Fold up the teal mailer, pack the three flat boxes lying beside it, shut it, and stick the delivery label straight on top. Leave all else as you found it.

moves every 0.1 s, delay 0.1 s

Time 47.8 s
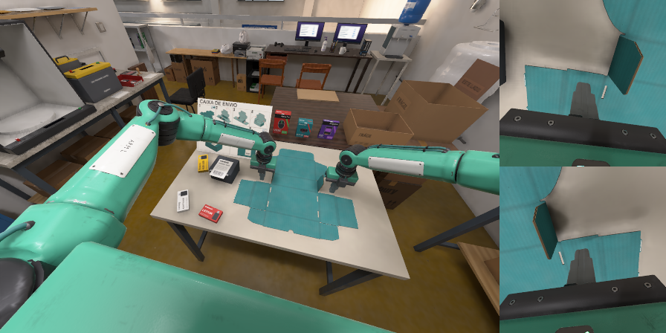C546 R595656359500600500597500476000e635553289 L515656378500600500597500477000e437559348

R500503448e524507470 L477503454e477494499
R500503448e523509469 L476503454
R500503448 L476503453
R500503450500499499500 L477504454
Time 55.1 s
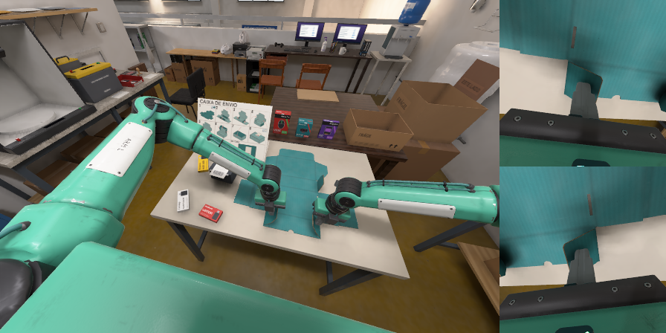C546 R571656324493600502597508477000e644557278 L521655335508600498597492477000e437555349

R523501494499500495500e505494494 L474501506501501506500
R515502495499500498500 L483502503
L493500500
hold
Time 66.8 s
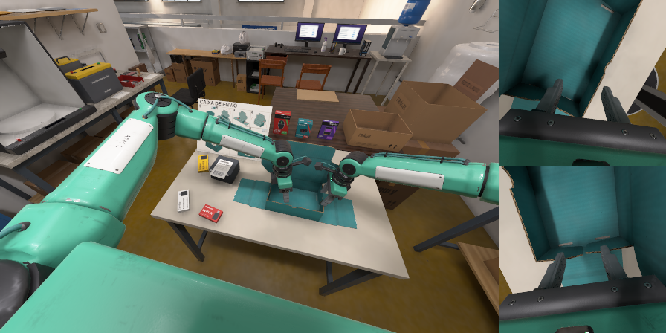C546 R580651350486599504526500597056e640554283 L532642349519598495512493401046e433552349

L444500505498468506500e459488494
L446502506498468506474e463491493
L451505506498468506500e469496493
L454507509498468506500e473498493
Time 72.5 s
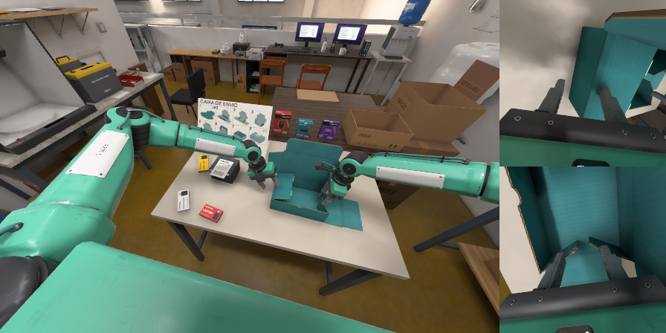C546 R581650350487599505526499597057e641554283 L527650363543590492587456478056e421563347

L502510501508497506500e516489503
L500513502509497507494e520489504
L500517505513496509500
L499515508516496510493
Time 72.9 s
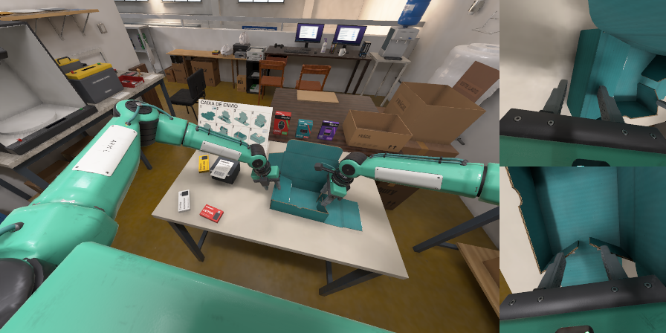C546 R580650350486599504526499597056e641554283 L529652364536593506591466476048e429556349

L498512511518496511500
L496514512518496511494
L496512512519497510500
L495512512519497510494
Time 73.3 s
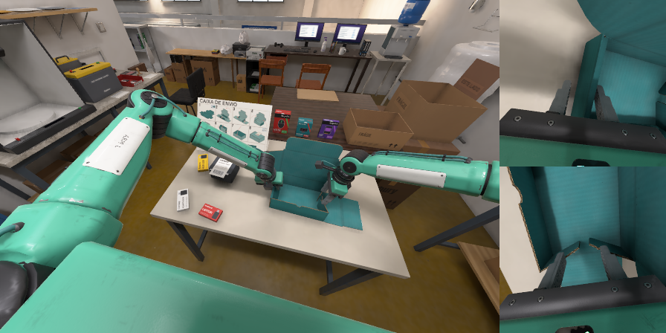C546 R580649350486599504526500597055e640554283 L529656367524592530595483475038e439554350

Re499504503 L494510512519498509500e520514500
L493508513518498508483e513521499
L489506512514498506500
L485504510509499505490
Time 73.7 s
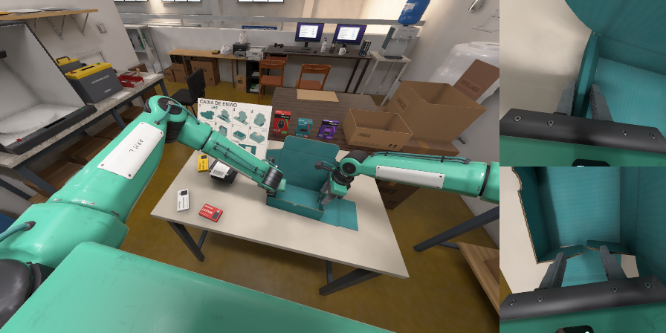C546 R580650350486599505526499597055e640555284 L529658371516585550597497474024e443559350

L485505509506498504490
L490505507504497504490
L492506506502497504490
L492506506502497504490
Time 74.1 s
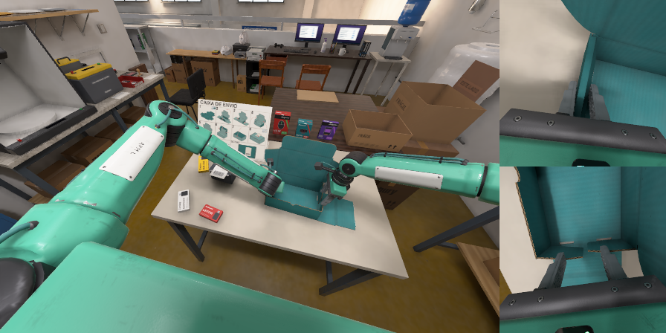C546 R580651351486599505526499597055e640555284 L527658372516581556596500473020e442561350

hold
hold
L492504505
L492502505
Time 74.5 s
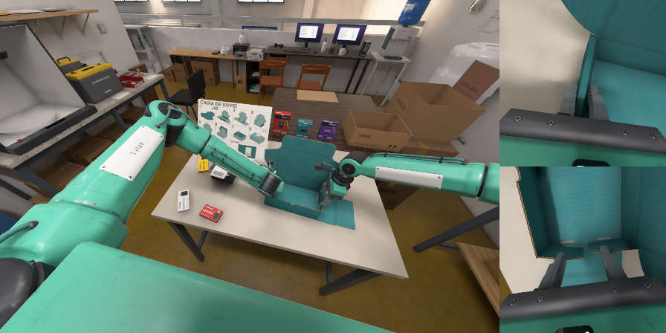C546 R580651350486599504526499597055e640555284 L527658372516581556596500472019e442561350

L492500505
L494498504
hold
L495499503
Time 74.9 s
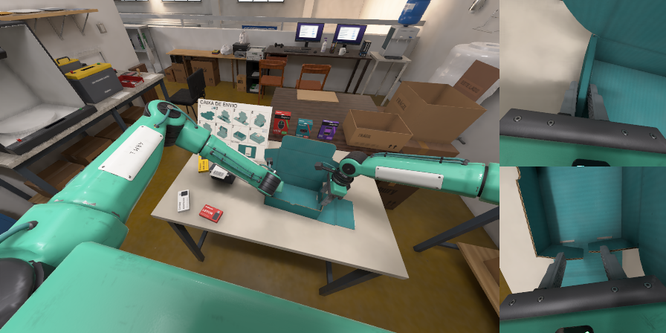C546 R580651350486599504526500597055e640555283 L526658372516581557596500473017e442560349

hold
hold
hold
L494500498
L493500494
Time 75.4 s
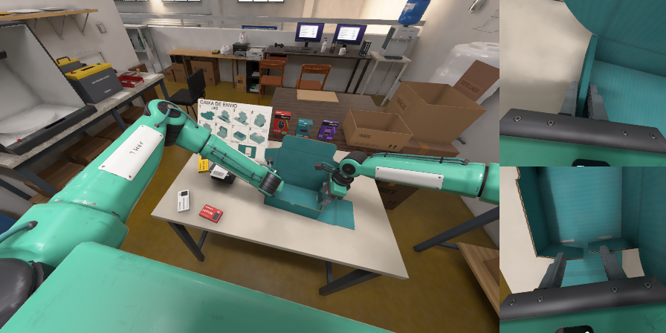C546 R580651350486599504526499597055e640555283 L526657372515581557596501473017e442560349

L492501491
L494501489500498503490
L495501488e505500500
L496500488499499502500e505499500
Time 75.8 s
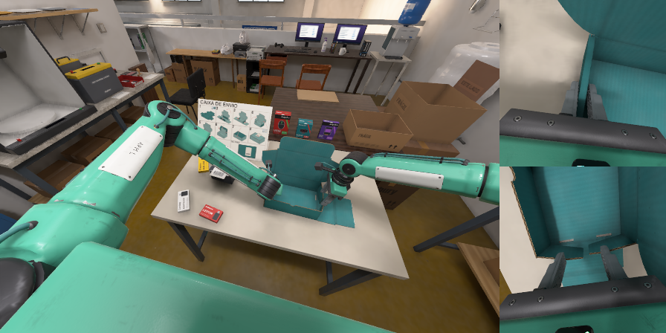C546 R580651350486599504525499597055e641555283 L524657368513580558597502475010e442561349

L498501492499499502495e505500500
L499500496499500502495e503500500
Le503499500
L500500498
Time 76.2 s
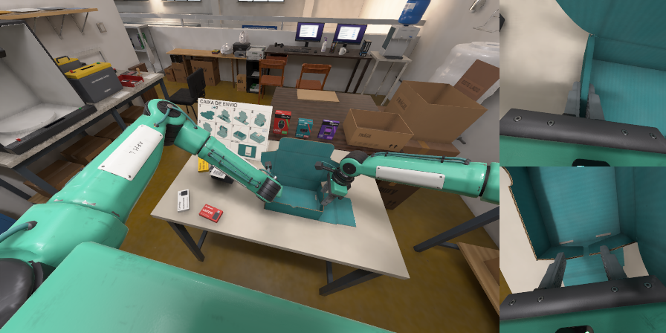C546 R580650350486599504525500597055e641554283 L523657366512580559597503476009e442560349

hold
hold
L500504498499501501508
L500507498
L500510499
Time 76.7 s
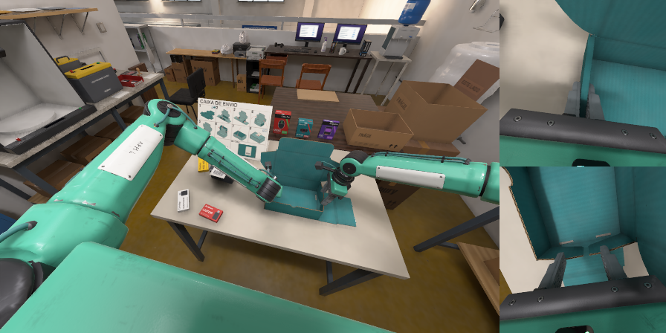C546 R580650350486599504526499597055e641554283 L523657366513580559597502476009e442560349

L499512499499500502500
L499516499
L499520499
L499517500499500501508
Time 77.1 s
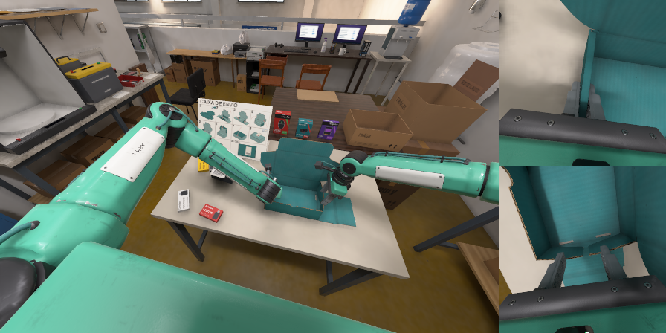C546 R580650350486599504526499597055e641555283 L523660366512580558597503476010e442562350

L499518500e503518498
L499518501e499521498
L499522501e500525497
L499521502e504523497
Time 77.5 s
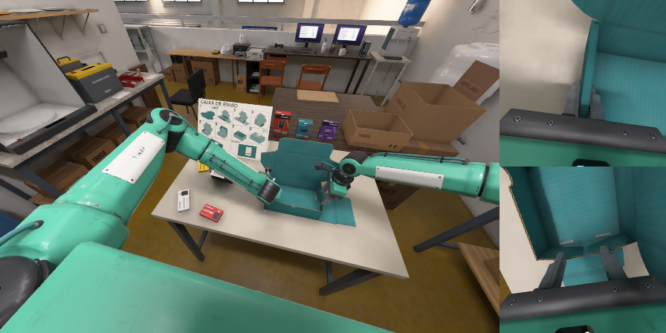C546 R581650351486599505526499597055e641555284 L523663366512583555597502476011e441566350

hold
hold
hold
R504493498 L500510504
R509481496499502500486 L500502504
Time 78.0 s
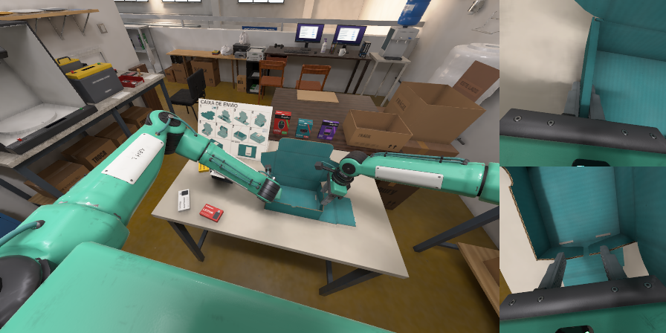C546 R581650351486599505526499597055e641555284 L524663366512584553597502475010e441567350

R515478494499510500500 L500500504
R520483490498519499480e511486484
R525492487497526498500
R527499488497529498478
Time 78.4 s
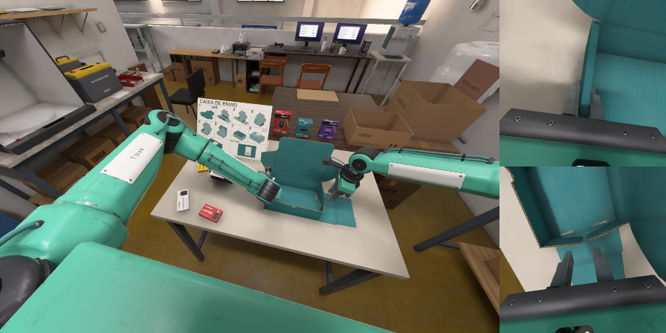C546 R586643347487599505539501592022e644550277 L523662366512583555597502475010e439567349

R529506489497531498500
R530509492497532498500
R528510494497532498500e505502492
R525510495497531498500e503500495 L498503501
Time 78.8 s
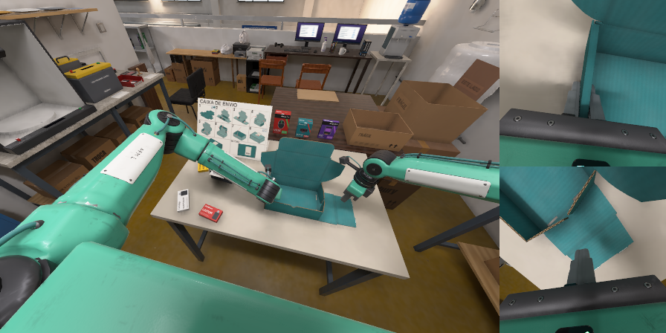C546 R598645343492600505575503566000e649550270 L523662366512582555597503475010e439567349

R523510496497531498500e502502497
R524512498497531498500e502505497
R524513499497531498500e500506500
R524514499497531498500e499505502
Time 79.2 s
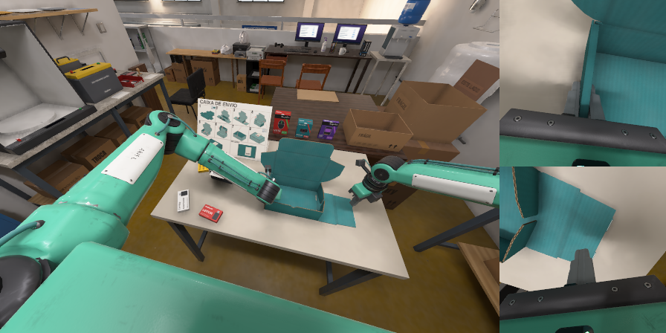C546 R610651342497600503598503521000e651552267 L523663366512582556597503475010e439568349

R520514499497529498500
R516513500498526498500
R512516500499517498500
R509519500499508499500
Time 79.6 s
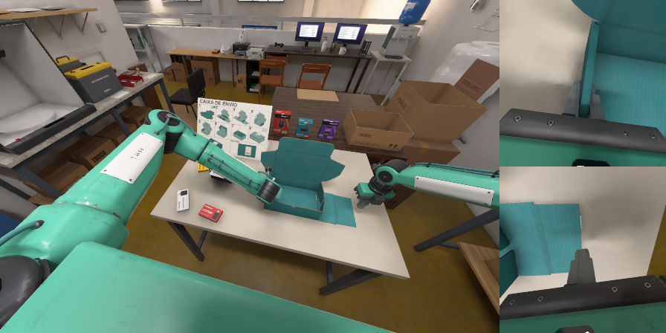C546 R618655342499600501599501484000e650553267 L523662366512582556597503475010e439567349

R504521500
R500520500
R499514500e498515502
R499508500e500514499
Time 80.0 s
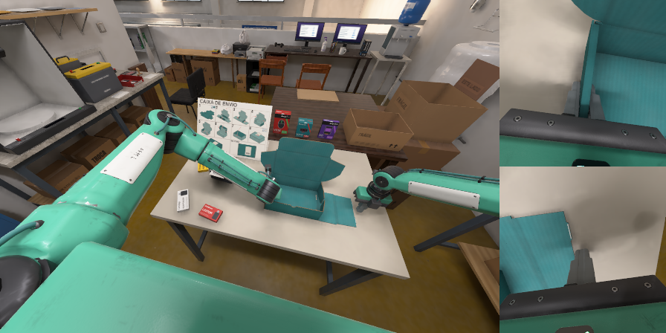C546 R620664342500600500597500477000e649557269 L523662366512582555597503475010e439567349

R499505499
R498505499
hold
hold
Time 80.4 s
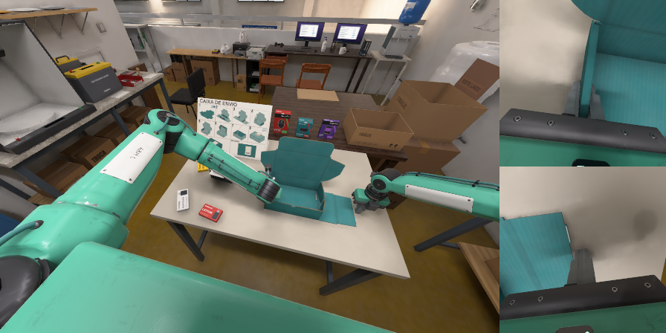C546 R620667342500600500597500477000e649561269 L523662366512582556597503475010e439567349

R499501499
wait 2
R496501498500501500500
R494501497
R492500497500501500500
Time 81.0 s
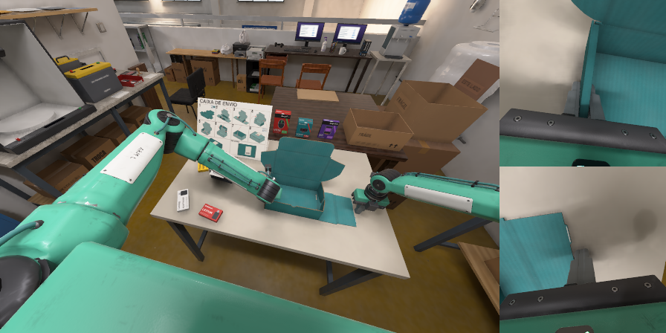C546 R620667342500600500597500476000e649561269 L523662366512582556597503475010e439567349

R492500497
R494498498
R496495499500500501500
R496491499501500503500
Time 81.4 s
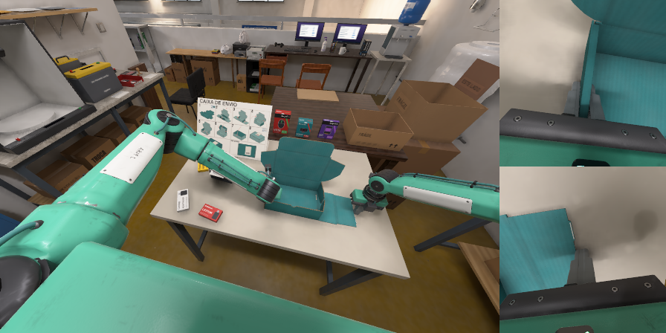C546 R618666341501600500597499475000e649561269 L523662366512582555597503475010e439567349

R496488500502500507500
R494486500503500512500
R492484501504500517500
R490485502505500519500
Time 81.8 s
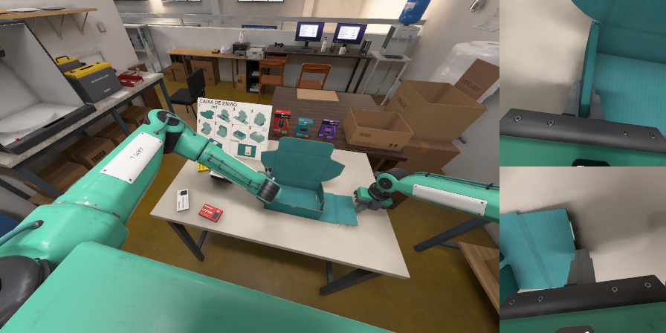C546 R618662341489599503596511476000e652560265 L523662366512582556597503475010e439567349

R487487503505500520500e506508485
R485489503505500520500
R483490504505500520500
R482493504505500520500
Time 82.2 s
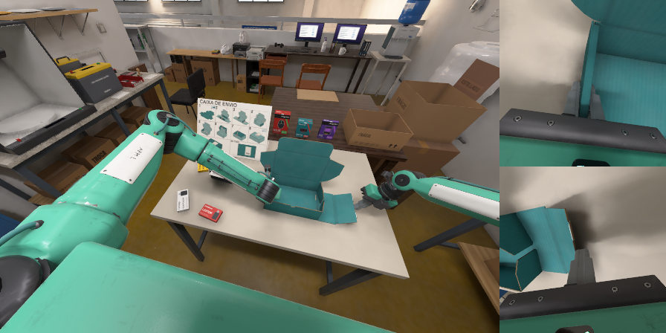C546 R614657342463592510589538477000e655563257 L523662366512582556597503475010e439567349

R481496504505500521500
R485498504505500520500
R486500503505500519500
R486505503504500514500
